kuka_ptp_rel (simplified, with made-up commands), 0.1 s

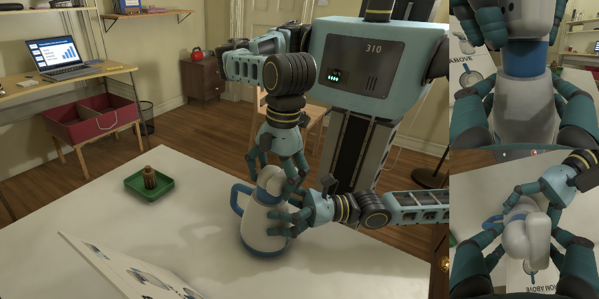R joints 85 5 -78 72 -99 99 157, 499 29 181, 1 0 -100, 3 100 0, 61, tips 18 -38 131, 19 40 131, -19 43 131, -19 -36 131. L joints 9 40 -47 108 -145 -6 -92, 495 27 102, 69 -73 0, -73 -68 -1, 70, tips 19 43 131, 19 -44 132, -19 -56 131, -19 56 131. Torso joints 649. Base. Camera 882 264 522, -61 -60 -52, -71 71 1

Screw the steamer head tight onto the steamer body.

R: PTP_REL {A1 1.22, A2 -0.07, A3 0.81, A4 -0.05, A5 0.83, A6 1.23, A7 -0.36}
R: GRIP(68.4)
R: SET_thumb({thumb_x 0.0, thumb_y -2.7, thumb_z 0.2})
R: SET_index({index_x 0.0, index_y 2.9, index_z 0.0})
R: SET_middle({middle_x 0.0, middle_y 3.0, middle_z 0.1})
R: SET_ring({ring_x 0.0, ring_y -2.6, ring_z 0.1})
L: PTP_REL {A1 -0.09, A2 0.25, A3 0.04, A4 0.12, A5 -0.01, A6 -0.12, A7 0.12}
L: GRIP(73.3)
L: SET_thumb({thumb_x -0.1, thumb_y 2.5, thumb_z -0.1})
L: SET_index({index_x 0.0, index_y -2.2, index_z 0.0})
L: SET_middle({middle_x 0.0, middle_y -2.3, middle_z -0.1})
L: SET_ring({ring_x 0.0, ring_y 2.5, ring_z -0.1})
